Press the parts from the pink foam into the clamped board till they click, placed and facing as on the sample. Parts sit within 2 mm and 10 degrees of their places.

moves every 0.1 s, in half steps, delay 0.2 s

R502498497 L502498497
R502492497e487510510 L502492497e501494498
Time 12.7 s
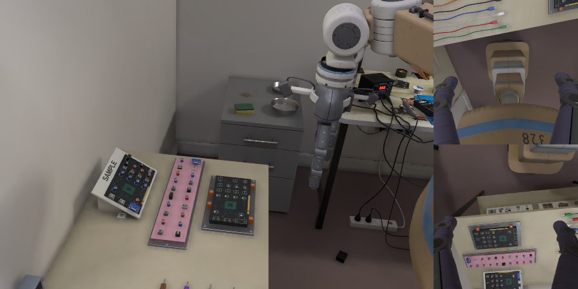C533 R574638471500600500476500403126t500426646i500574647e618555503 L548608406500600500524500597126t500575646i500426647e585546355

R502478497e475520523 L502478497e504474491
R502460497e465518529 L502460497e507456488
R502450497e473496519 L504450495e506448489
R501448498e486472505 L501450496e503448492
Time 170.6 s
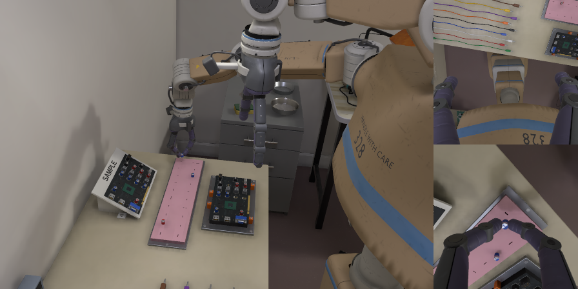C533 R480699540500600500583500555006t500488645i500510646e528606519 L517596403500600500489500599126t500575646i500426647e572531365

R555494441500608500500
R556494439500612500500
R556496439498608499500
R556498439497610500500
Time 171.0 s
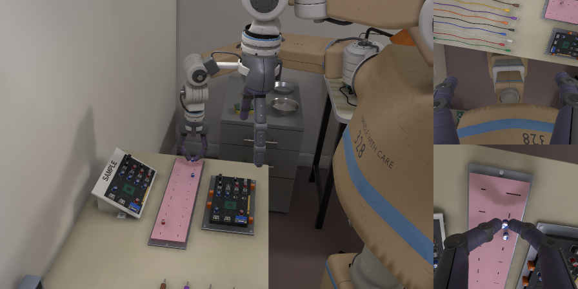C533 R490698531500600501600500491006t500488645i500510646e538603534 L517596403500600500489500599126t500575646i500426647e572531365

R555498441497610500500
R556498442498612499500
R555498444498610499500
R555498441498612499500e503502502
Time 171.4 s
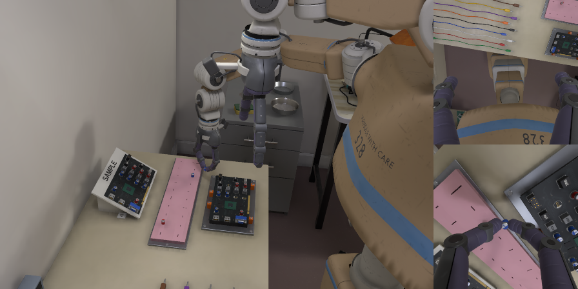C533 R501698519499600501565501424006t500488645i500510646e545606539 L517596403500600500489500599126t500575646i500426647e572531365

R553496443498612499500e497498498
R553496443498610499500e492498494
R555498444498608499500e492500494
R549498449498600499500e487498490
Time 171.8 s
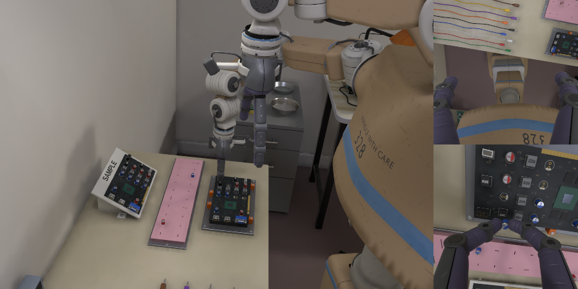C533 R510698509499600501502501400006t500488645i500510646e546607540 L517596403500600500489500599126t500575646i500426647e572531365

R539498459498582499500e487498490
R526502472500554500500e490502493
R514510485500526500500
R506514495
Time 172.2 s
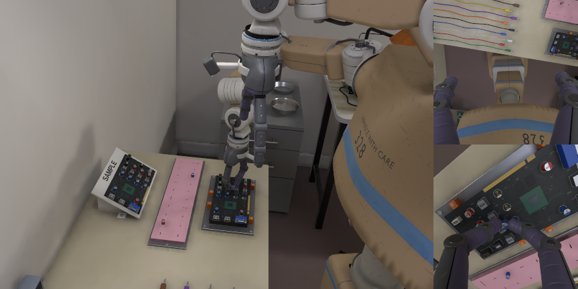C533 R521698497500600500430500428006t500488645i500510646e544607539 L517596403500600500489500599126t500575646i500426647e572531365

R501512498
R501506498
R504502498
R504500498
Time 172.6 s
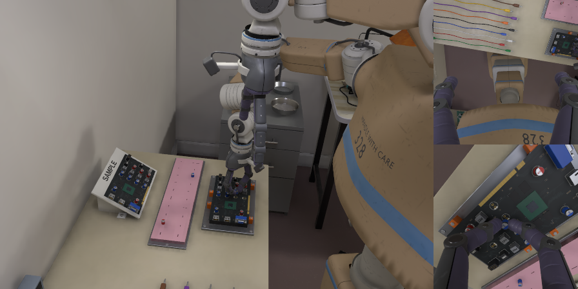C533 R523701496500600500422500437006t500488645i500510646e544608538 L517596403500600500489500599126t500575646i500426647e572531365

R501500498
hold
hold
hold
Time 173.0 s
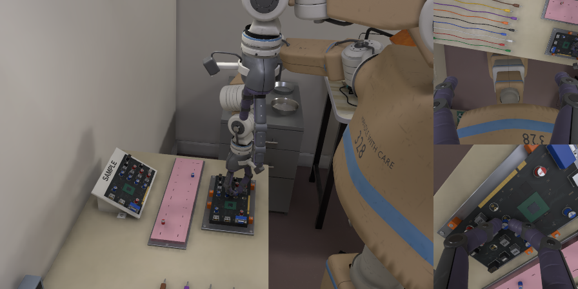C533 R523702496500600500422500437006t500488645i500510646e544609538 L517596403500600500489500599126t500575646i500426647e572531365

R502496497t500506498i500490496
R504496495t500508497i500488495
hold
R502498497
R504502498
R503504500
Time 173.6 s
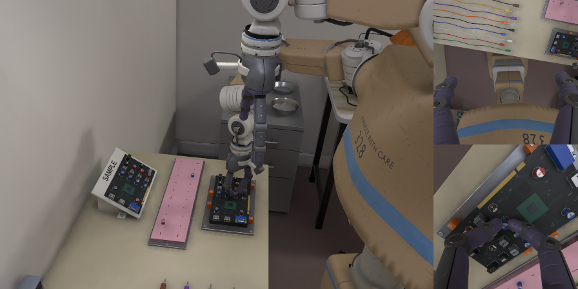C533 R523702495500600500423500437005t500488645i500510646e544609538 L517596403500600500489500599126t500575646i500426647e572531365

hold
R501498498
hold
hold
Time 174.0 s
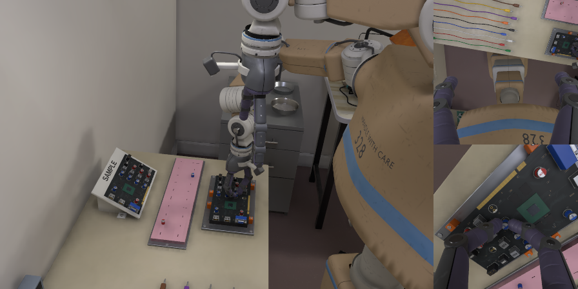C533 R523703495500600500423500437005t500488645i500510646e544609538 L517596403500600500489500599126t500575646i500426647e572531365

Rt500505498i500491496
Rt500502500i500497499
Rt500499500i500501500
Rt500497500i500503500
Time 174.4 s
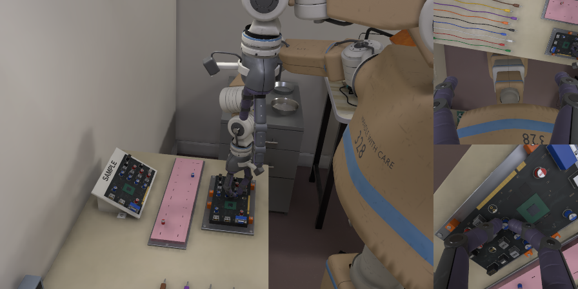C533 R523703495500600500423500437005t500488645i500510646e544609537 L517596403500600500489500599126t500575646i500426647e572531365

hold
hold
Ri500502500
R503486500i500502500
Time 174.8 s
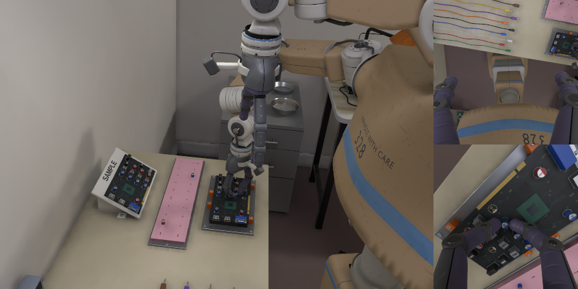C533 R523703495500600500423500437011t500485645i500513646e544609537 L517596403500600500489500599126t500575646i500426647e572531365

R503474500i500502500
R501474498
R501486498t500504501i500496501
hold
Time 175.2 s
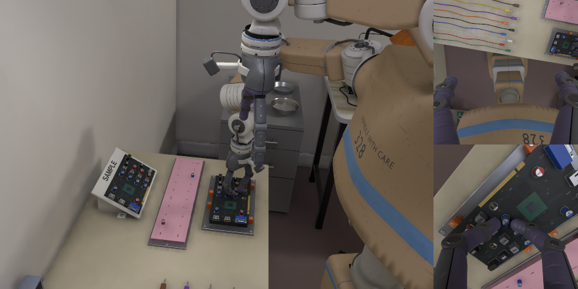C533 R523700495500600500423500437013t500485645i500514646e544608538 L517596403500600500489500599126t500575646i500426647e572531365

R502498501t500504500i500495500
Rt500505500i500494500
Rt500505500i500494500
R502500497t500505500i500494500
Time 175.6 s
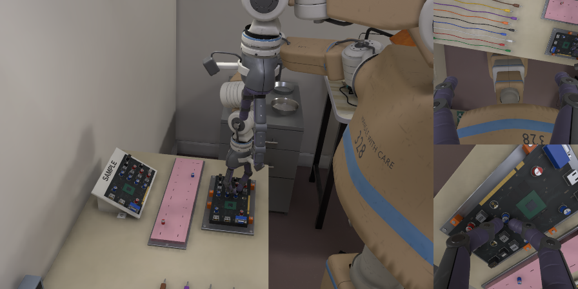C533 R523699496500600500423500437005t500489646i500510647e544608538 L517596403500600500489500599126t500575646i500426647e572531365

R502502497t500502499i500495498
R501506498t500508496i500487494
R503512500t500505498i500493497
R504514498
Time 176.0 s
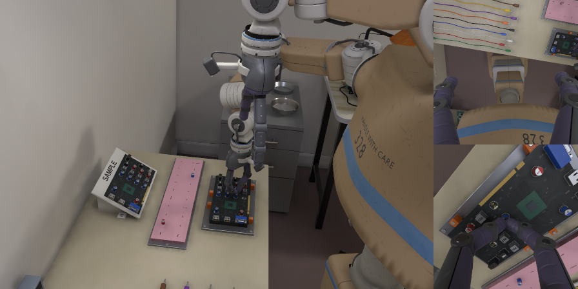C533 R523700496500600500423500437000t500493646i500506647e544608538 L517596403500600500489500599126t500575646i500426647e572531365

R506514499t500507498i500491496
R506514499t500508497i500488495
Rt500509496i500487494
Rt500509496i500485494
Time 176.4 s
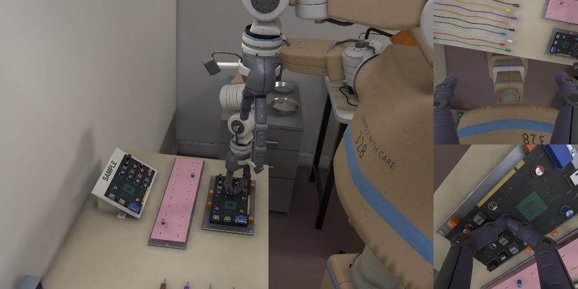C533 R523701496500600500422500437000t500494646i500506646e544609538 L517596403500600500489500599126t500575646i500426647e572531365

Rt500510496i500484493
R506510499
R506496499t500505497i500490495
R501482498t500499499i500499499
R484476488t500489500i500510500
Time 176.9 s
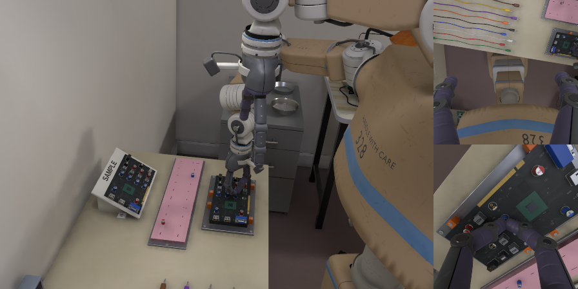C533 R523701496500600500423500437000t500494646i500506646e544609538 L517596403500600500489500599126t500575646i500426647e571531366

R462476471t500489501i500512501e465484473
R434486455i500510501e445484451
R413494446500500500500e433480432
R402496441e433484419
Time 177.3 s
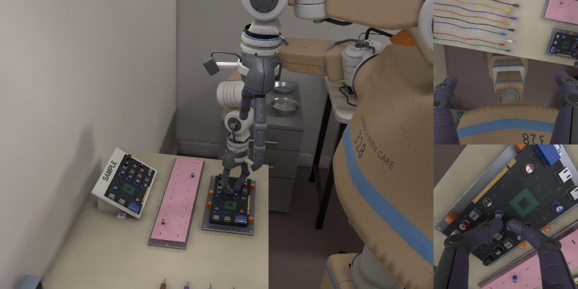C533 R519698493500600500422500437010t500486646i500512646e541607536 L517596403500600500489500599126t500575646i500426647e572531365

R401496442e439492411
R405496443e447498407
R407496444
R403500442
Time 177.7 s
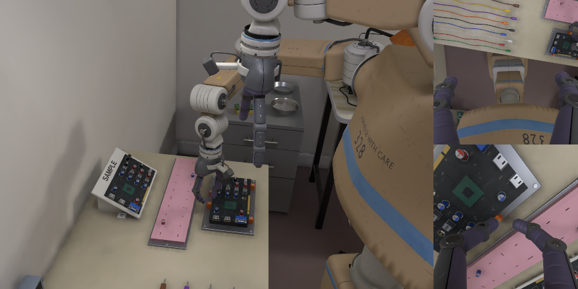C533 R502698483501600500422500437018t500482646i500517647e528604520 L517596403500600500489500599126t500575646i500426647e572531365

R407506444
R422514454
R444516465
R473508482
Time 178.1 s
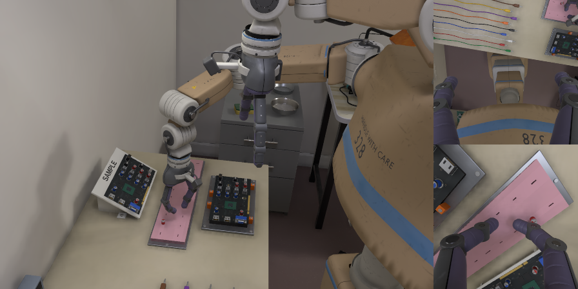C533 R480699471501600500423501437018t500482646i500517647e519605497 L517596403500600500489500599126t500575646i500426647e572531365

R492500494
hold
hold
hold
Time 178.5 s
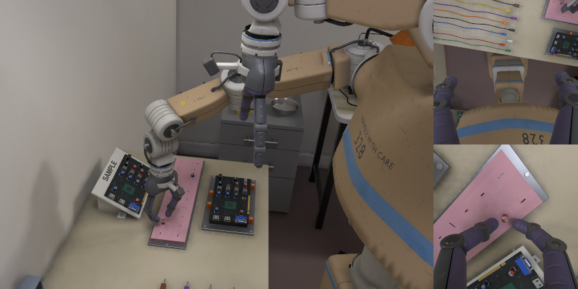C533 R471701466501600500422500437018t500482646i500517647e519608479 L517596403500600500489500599126t500575646i500426647e572531366

hold
R508496499
R510496500
hold
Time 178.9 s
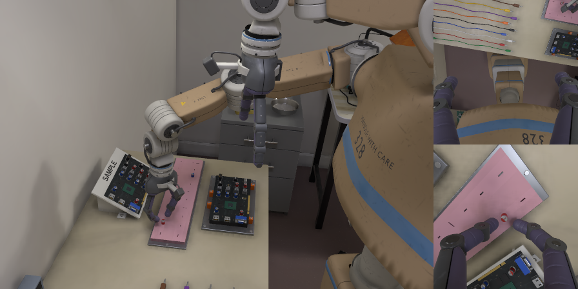C533 R471701466500600500422500437018t500482646i500517647e519609479 L517596403500600500489500599126t500575646i500426647e572531366

hold
R507496500
hold
R507500500
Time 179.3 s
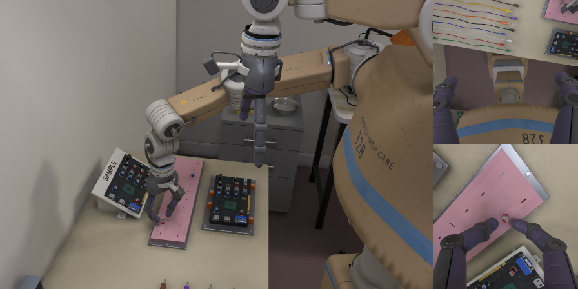C533 R471701466500600500422500437018t500482646i500517647e519608480 L517596403500600500489500599126t500575646i500426647e572531366

R506510499
R506516499
R507514500
R508508499t500506500i500494500
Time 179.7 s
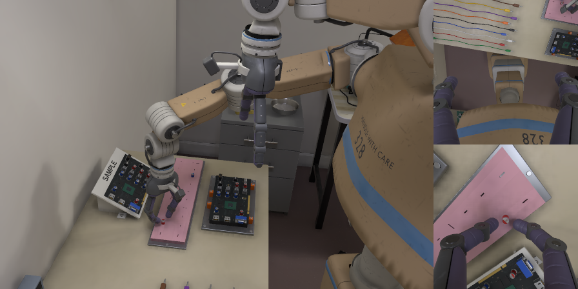C533 R471703466500600500422500437018t500482646i500517647e519609479 L517596403500600500489500599126t500575646i500426647e572531366

hold
Rt500506500i500494500
R506494499t500506500i500494500
Rt500502499i500497499
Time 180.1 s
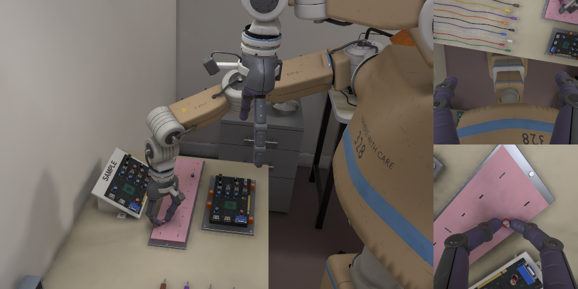C533 R472705466500600500422500437009t500487646i500513647e520611477 L517596403500600500489500599126t500575646i500426647e572531366

Rt500504497i500492496
Rt500506497i500489495
Ri500491496
R508486499
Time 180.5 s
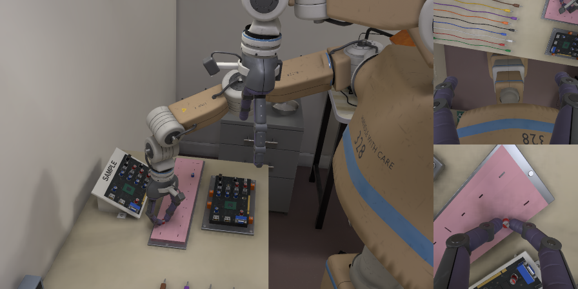C533 R471705466500600500422500437006t500488646i500511647e520611477 L517596403500600500489500599126t500575646i500426647e572531366

R508466499i500491496
R512456507500488500500
R522462517500468500500
R537476531500440500500
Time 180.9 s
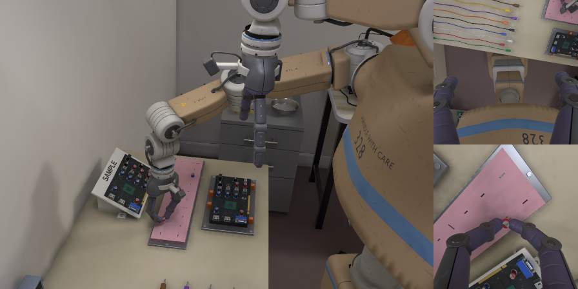C533 R472701466500600500423500436006t500489646i500511647e519609480 L517596403500600500489500599126t500575646i500426647e572531366

R551488541500414500500
R558494549500396500500e510472586
R561496549501390498500e516468572
R561496549501390498500e519470564
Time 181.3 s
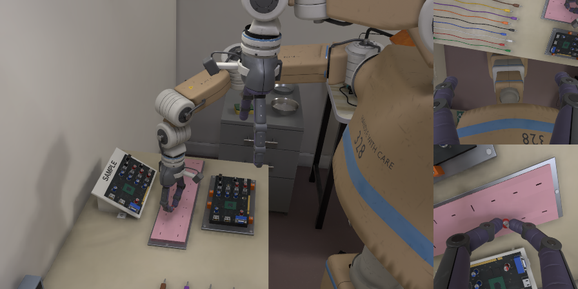C533 R479698473499600500461500408006t500489646i500511646e519603497 L517596403500600500489500599126t500575646i500426647e572531366

R560496550500390500500e522474564
R558498549500392497500e525478557
R560498553501388498500e523480552
R560496550501388498500e532484554
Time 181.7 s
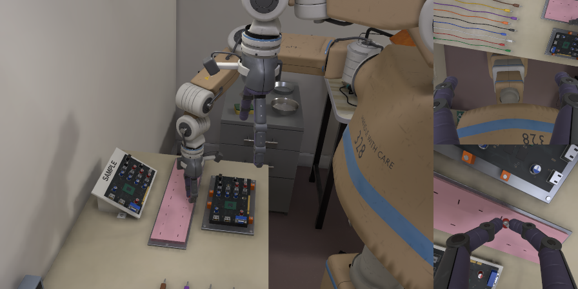C533 R491698484499600500537500407006t500489646i500511646e523597513 L517596403500600500489500599126t500575646i500426647e572531365

R560496550500388500500e537500561
R559496552498388499500e543504560 Le498504503
R560498553501388498500e548508559
R557496551500390500500e549504555
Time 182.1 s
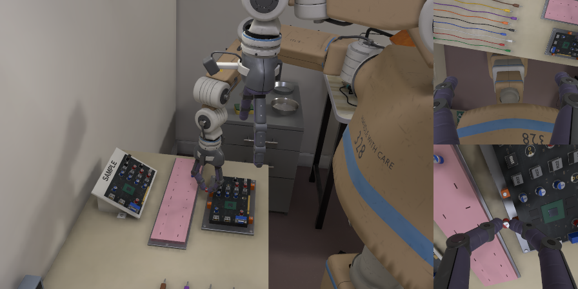C533 R502698495500600500592500461006t500489646i500511646e530594525 L517596403500600500489500599126t500575646i500426647e572531365

R558500549500390500500e551510551 Le495504504
R552498544500402500500e551508546
R539496535501424498500
R528504523501450498500
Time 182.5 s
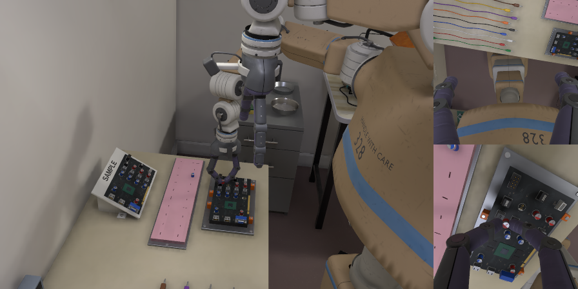C533 R514698506500600499593500537006t500489646i500511646e541595538 L517596403500600500489500599126t500575646i500426647e572531365

R511510508500476500500
R504514501
R502510497
R504506498
